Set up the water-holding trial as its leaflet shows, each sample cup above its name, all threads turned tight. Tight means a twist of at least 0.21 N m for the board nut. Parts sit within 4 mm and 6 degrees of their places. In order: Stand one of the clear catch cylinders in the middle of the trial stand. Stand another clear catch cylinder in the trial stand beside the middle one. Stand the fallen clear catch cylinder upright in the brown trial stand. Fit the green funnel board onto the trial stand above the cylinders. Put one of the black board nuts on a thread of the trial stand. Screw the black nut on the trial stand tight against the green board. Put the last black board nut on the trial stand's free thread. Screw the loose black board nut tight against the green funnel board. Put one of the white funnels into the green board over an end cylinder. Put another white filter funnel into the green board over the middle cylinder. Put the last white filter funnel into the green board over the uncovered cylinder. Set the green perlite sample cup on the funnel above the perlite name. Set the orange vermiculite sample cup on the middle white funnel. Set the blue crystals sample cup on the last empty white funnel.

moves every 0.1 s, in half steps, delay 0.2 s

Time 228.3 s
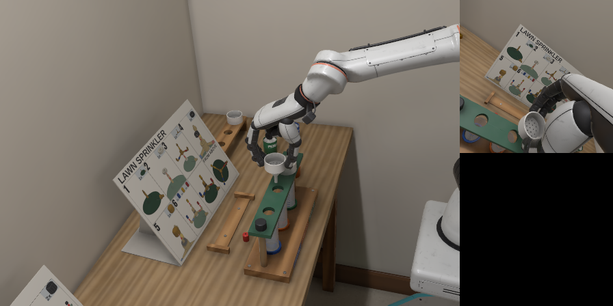C534 R509707528499600501408499538048t521531676i534600678m509601678r486561580l469560572e644628512

R500540500t503515497i499492499m499492498
R501524501
hold
hold
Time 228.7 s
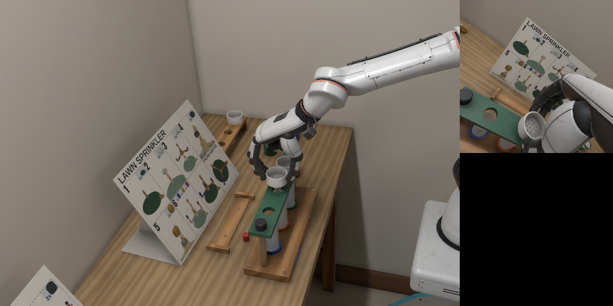C534 R509715527501600500408500538048t523531676i534600678m508601678r486561580l469560572e642628512

hold
Rt500515497m500493498
hold
R501500501
hold
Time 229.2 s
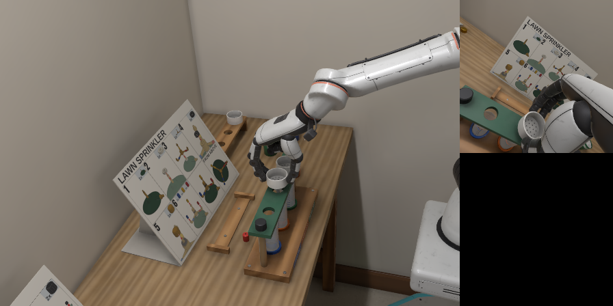C534 R509715527500600500408500538048t522531676i534600678m508600678r486561580l469560572e642628512

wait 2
R501500501
R503504503499500501500
R503508503496500501500
R504508501
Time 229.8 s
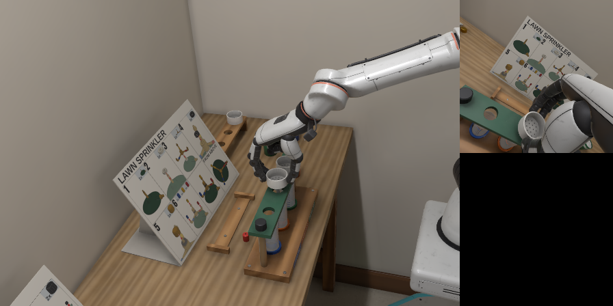C534 R509716527500600500407500538048t522531676i534600678m508600678r486561580l469560572e642628512

R501510501
R501510501
R503510500
R503508500
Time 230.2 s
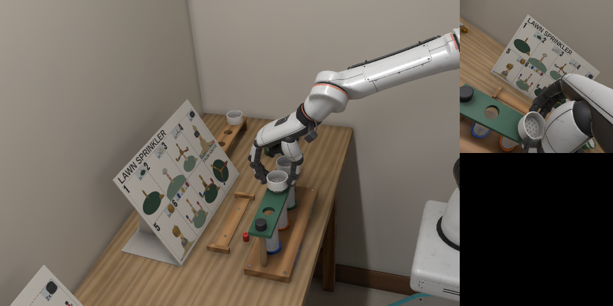C534 R509718527500600498407500538048t522531676i534600678m508600678r486561580l469560572e642628512

R501508501
R501510501
R501508501
hold
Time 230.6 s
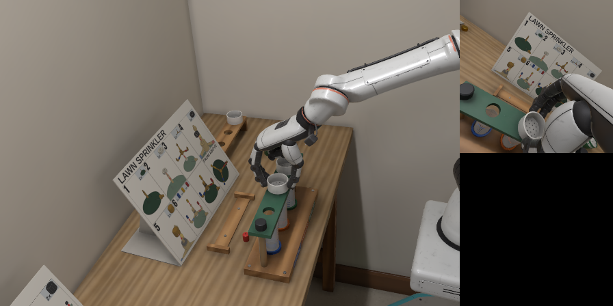C534 R509720527500600498407501538048t522531676i534600678m508600678r486561580l469560572e641628512

hold
Rt500511499i499494499m500495499
R501498501t500504500i500498500m500498500
Rt500499500i500501500m500501500
Ri500501500m500501500
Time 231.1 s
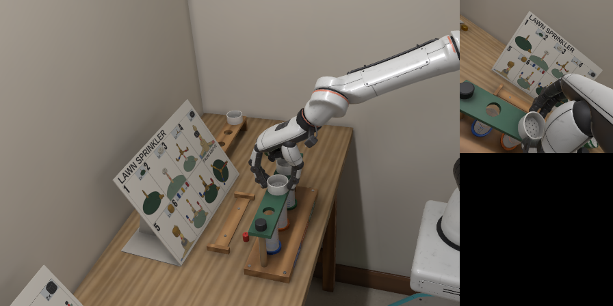C534 R509721527500600498408500538049t522530677i534600678m508601678r486561580l469560572e641628512

Rt500499500i500502500m500502500
R501498499t500498500i500503500m500502500
R501496499t500495500i500507500m500506500r500499502l500499502
R501492501t500493500i500508500m500508500r500500505
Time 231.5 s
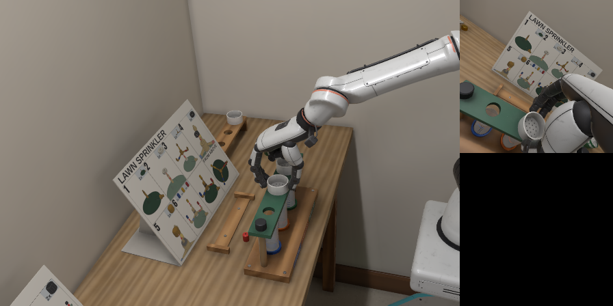C534 R509721527500600498408500538054t522528677i534603679m508603678r486561580l469560572e641628512

R501476501t500495500r500499506l501497507
R500458506t500498500m501503500r500499504l501499504
R495446524500502500500r500496506l501498507
R489446549500504500500r500497505l501499506
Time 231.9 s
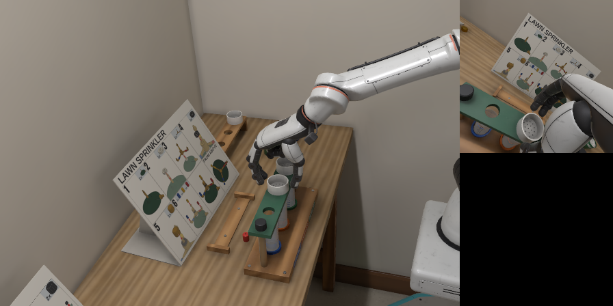C534 R509716528499600498408500538068t522522677i534611679m509611678r486560586l469557578e642628512

R484462576500506500500r500498505l501499505
R481480596500508500500r500500503
R478490604500508500500r500500502
R477496606501508499500l500500501
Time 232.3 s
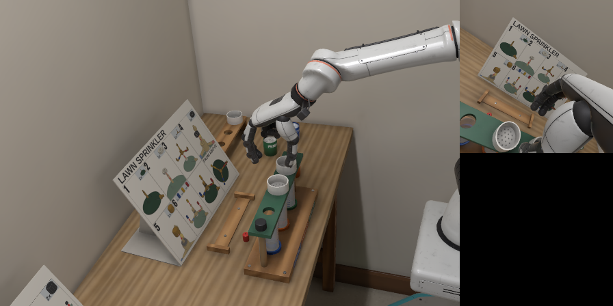C534 R505707542500600498409500542068t522522677i534611679m509611678r486557592l470556584e637628512

R477498606503510500500
R478500604501510501500
R480500603503510503500
R478500604504510501500
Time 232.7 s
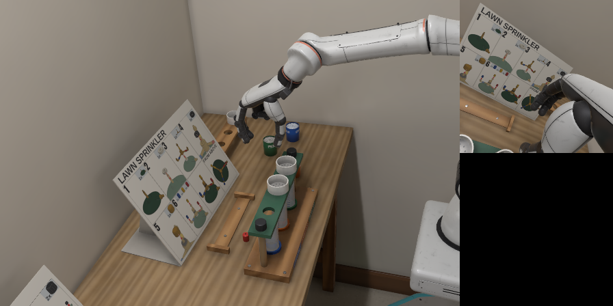C534 R499707565500600497412502547068t522522677i534611679m509611678r486557593l469556585e625628516

R480498606504510501500
R480500603503508500500
R478500604503508500500
R477502606504510501500
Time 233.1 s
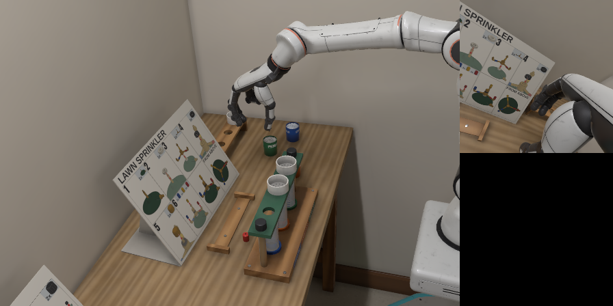C534 R494707585500600498415501552068t522522677i534611679m509611678r486557593l469556585e616630522

R478506604503510503500
R480512600503510503500
R478522601504510501500
R478528599504510501500
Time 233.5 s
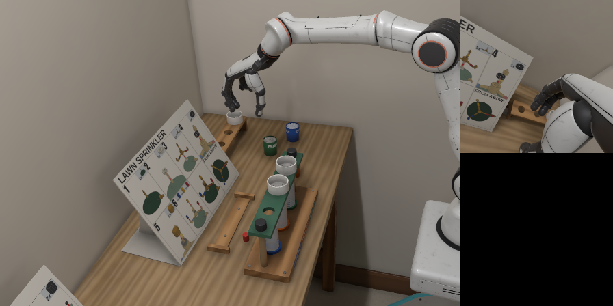C534 R488709610500600498419502559068t522522677i534611679m509611678r486557593l469556585e601637536

R478538596503510503500
R480544594503510503500
R480552589504510501500
R481556587504510501500
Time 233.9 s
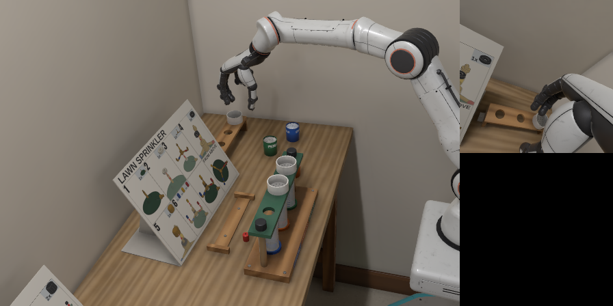C534 R483715629500600498423502563068t522522677i534611679m509611678r486557593l469556585e593645546

R480556583503508503500
R483554580503508503500
R485546565504508501500
R488534548
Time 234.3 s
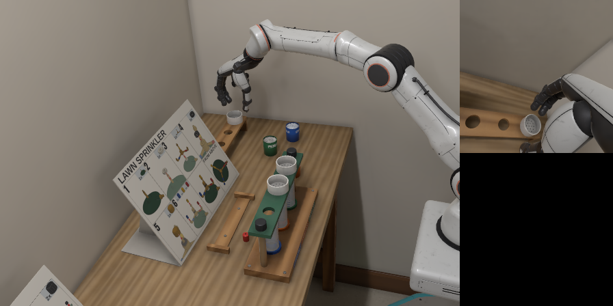C534 R478729650500600498427502569068t522522677i534611679m509611678r486557593l469556585e582664561

R492514524
hold
hold
R500496497501502501500
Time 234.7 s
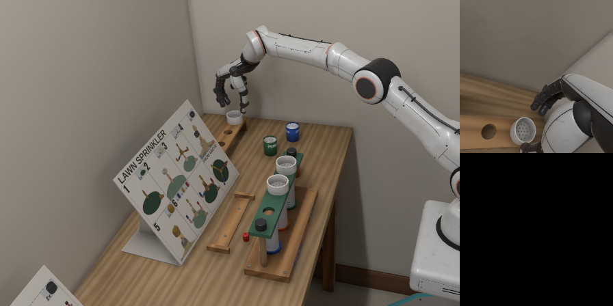C534 R476734657500600499429501570068t522522677i534611679m509611678r486557593l469556585e579673566

hold
hold
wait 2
R500498497
R501496496
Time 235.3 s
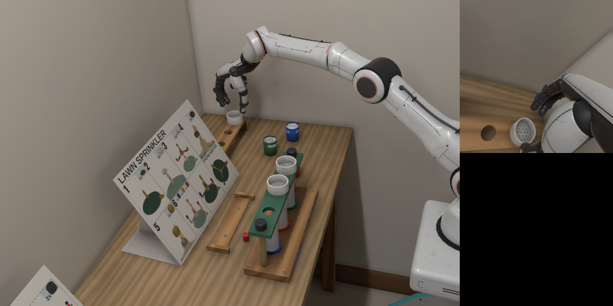C534 R476734656500600500429500571068t522522677i534611679m509611678r486557593l469556585e579672566

R501496496
hold
hold
hold
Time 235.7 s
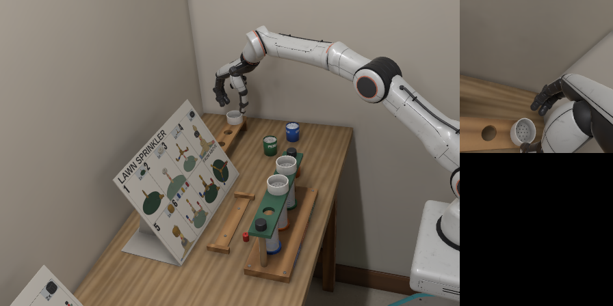C534 R476733656500600500429500571068t522522677i534611679m509611678r486557593l469556585e579671565

R501512499
R500528497
R500538497
R501536499
R503530497
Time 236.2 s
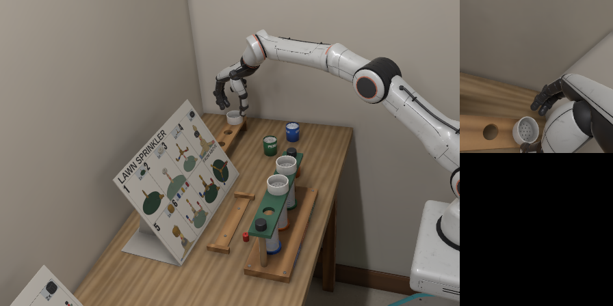C534 R476739656500600500429500571068t522522677i534611679m509611678r486557593l469556585e579672565

R503524497
R501512499
hold
hold
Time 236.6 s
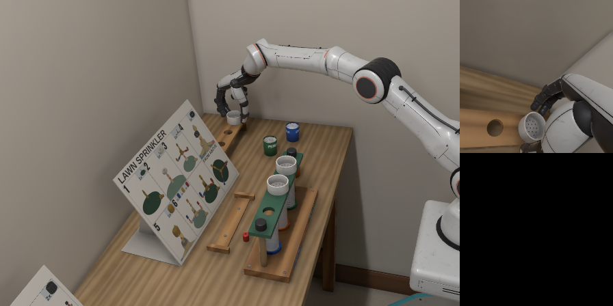C534 R476744656500600500429500571068t522522677i534611679m509611678r486557593l469556585e578672566

hold
Rt500505500i500494500m500495500
hold
Rt500505500i500494500m500495500
Rt500504500i500493500m500495500
Rt500504500i500493500m500495500
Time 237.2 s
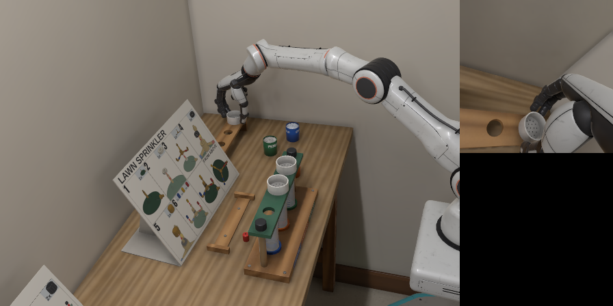C534 R476744656500600500430500571060t522525677i534606679m509607678r486557593l469556585e578672566

Rt500504500i500493500m500495500
Rt499500500i500498500m500495500
Rt500503499i499496499m500499499
Rt501510498i499494498m500497498r500501498l501500498
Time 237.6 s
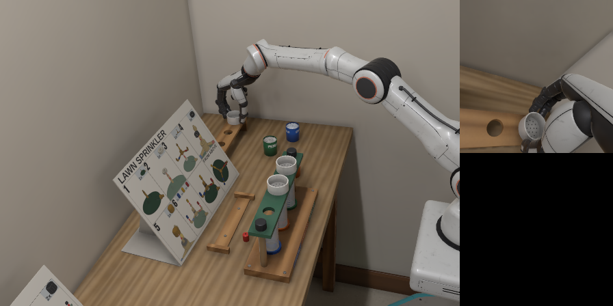C534 R476744656500600500430500571051t522528677i534599679m509601678r486557593l469556585e578672566

Rt501516497i499492498m500495498r500500496l501501496
R501486499t501517497i499491498m500494498r500500496
R501468499r500500496l501501496
R501454499r500500496l501501497
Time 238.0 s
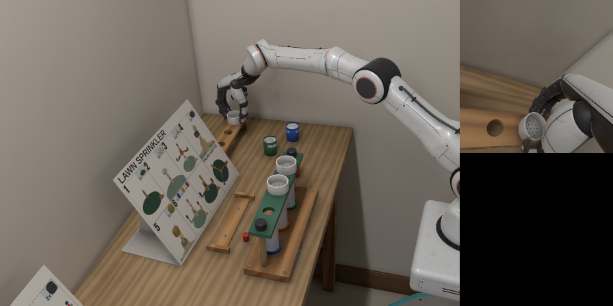C534 R476744656500600500430500571049t521529676i534598678m509600677r486557590l470556582e578672566

R501450499r500501496l501501497
R501452496r500501496l500501497
R503454489
R505452470t502516497r499501496l500501497
